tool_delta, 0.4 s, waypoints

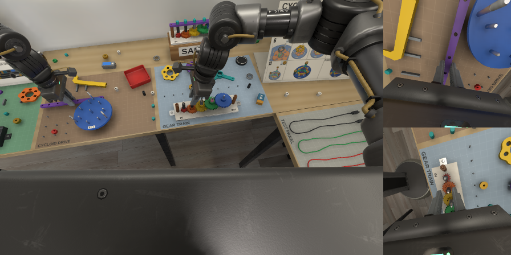R 5 542 370, -25 97 -4, -16 0 99, 24. L -496 600 399, 0 100 0, 17 0 -99, 14. Base. Camera 631, 0 91 42, 100 0 0

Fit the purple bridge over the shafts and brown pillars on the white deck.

R436450454502489488500 L510491427500500500486 B500500500
